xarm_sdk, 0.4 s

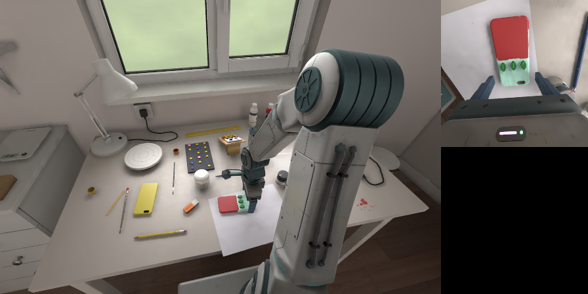R 393 -50 779, 0 0 -100, 100 -8 0, 89. Base. Head -11 42. Camera 5 133 1422, 72 -14 -67, -20 -98 0
arm.set_servo_cartesian([393.1, -49.9, 779.2, -179.9, -0.1, 85.3])
arm.set_gripper_position(688)
base.move(0.0, 0.0, 0.0)
head.move(-11.3, 42.4)

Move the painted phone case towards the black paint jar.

arm.set_servo_cartesian([392.8, -51.7, 762.6, -180.1, 0.1, 85.3])
